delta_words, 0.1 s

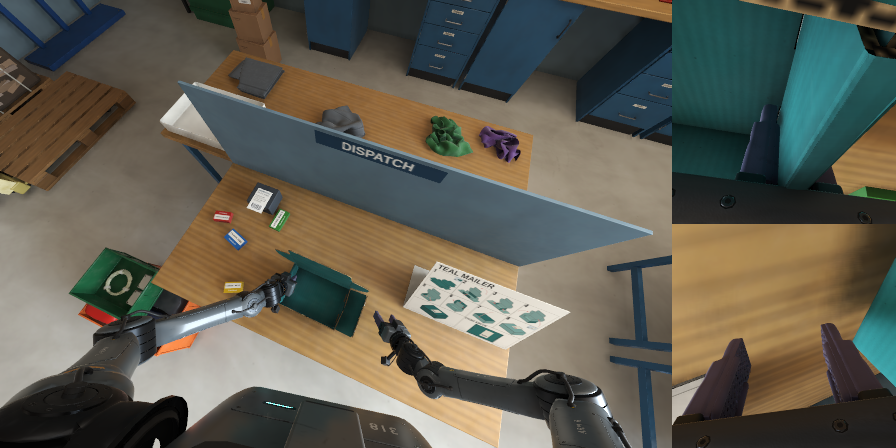R 190 961 -23, -18 82 54, -92 -33 20, 60. L -192 990 136, 17 90 40, -92 0 40, 14. Base. Head 10 69. Camera 1815, 0 93 36, 100 0 0

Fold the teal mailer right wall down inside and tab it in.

R down 1 near 2 tipaway 0 L down 6 near 2 tipaway 1 tipright 1 close 2 B500500500
